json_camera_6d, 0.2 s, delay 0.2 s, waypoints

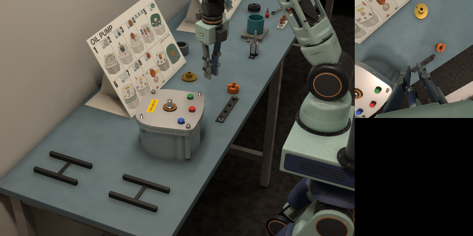R 112 -156 1827, 2 81 59, 73 -41 54, 21. Base. Camera 1101, -1 -81 -59
{"arm": {"position": [0.112, -0.156, 1.827], "rotation": [-0.681, -0.420, 0.599, 0.732, -0.410, 0.544], "gripper": 0.021}, "base": [0.000, 0.000, 0.000]}

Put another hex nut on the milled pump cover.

{"arm": {"position": [0.182, -0.156, 1.877], "rotation": [-1.000, 0.020, -0.004, -0.015, -0.587, 0.810], "gripper": 0.021}, "base": [0.000, 0.000, 0.000]}
